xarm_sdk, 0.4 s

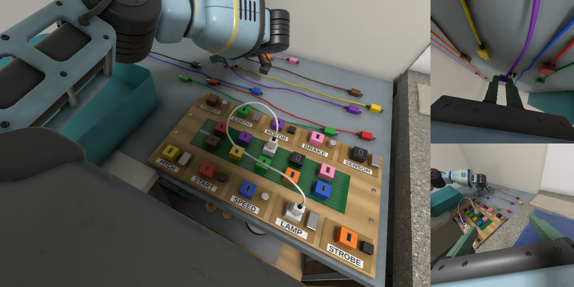R 413 -353 1101, 59 70 -40, 77 -64 1, 110. L 691 294 907, 20 77 -60, -98 18 -9, 17. Base. Head 28 55. Camera 194 34 1252, 51 27 -82, 47 -88 0
right.set_servo_cartesian([413.2, -353.4, 1100.5, 178.9, -66.3, 51.2])
right.set_gripper_position(850)
left.set_servo_cartesian([691.1, 293.6, 906.8, -171.2, 52.6, -93.6])
left.set_gripper_position(130)
base.move(0.0, 0.0, 0.0)
head.move(28.0, 55.1)

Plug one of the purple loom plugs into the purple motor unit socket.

right.set_servo_cartesian([413.3, -353.2, 1100.5, 178.9, -66.3, 51.3])
left.set_servo_cartesian([666.3, 244.5, 936.4, -146.3, 31.1, -65.3])
left.set_gripper_position(0)
base.move(-0.1, -0.2, 0.0)
